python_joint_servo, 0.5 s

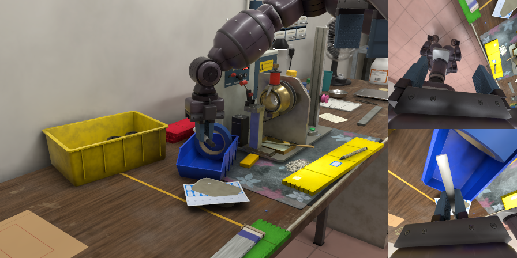R joints 115 82 -123 86 112 -54 91, 680 -470 117, 1 1 -100, -96 -27 -1, 13. L joints 113 30 -50 109 -77 112 -73, 482 -71 403, 0 0 -100, 0 -100 0, 94. Torso joints 154. Camera 761 462 468, -5 -94 -34, -100 6 0
right.servo_j([2.001, 1.423, -2.150, 1.506, 1.963, -0.941, 1.589])
right.gripper.move(0.013)
left.servo_j([1.977, 0.518, -0.867, 1.909, -1.348, 1.953, -1.268])
left.gripper.move(0.094)
torso.move(0.154)

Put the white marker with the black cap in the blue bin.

right.servo_j([1.898, 1.393, -2.140, 1.465, 1.955, -0.860, 1.566])
right.gripper.move(0.000)
